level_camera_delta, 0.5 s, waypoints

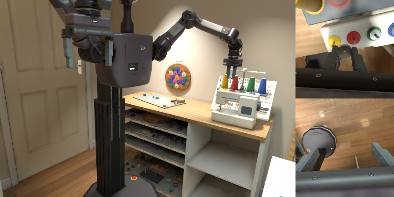R -157 50 570, 0 100 0, -69 0 -73, 110. L 556 186 1337, 0 100 0, 59 0 -81, 27. Base. Camera 1251, 1 25 97, 100 -3 0

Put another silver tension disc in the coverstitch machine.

R500500501500500500500 L520529481500500500496 B500500500
